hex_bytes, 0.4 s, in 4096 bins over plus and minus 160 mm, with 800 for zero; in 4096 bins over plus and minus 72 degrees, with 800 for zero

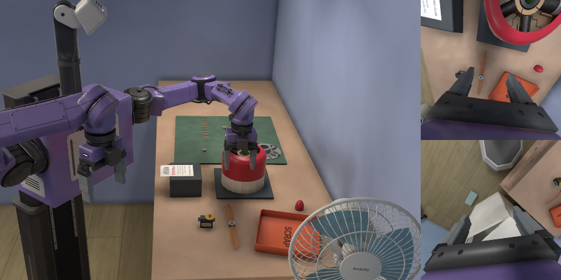R -230 665 1044, 0 100 0, 57 0 82, 94. L 118 835 1462, 0 100 -1, 100 0 7, 72. Base. Camera 1803, 1 45 89, 100 -3 0

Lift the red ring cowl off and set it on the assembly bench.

800800800800800800000C569296C18008008003B1800800800
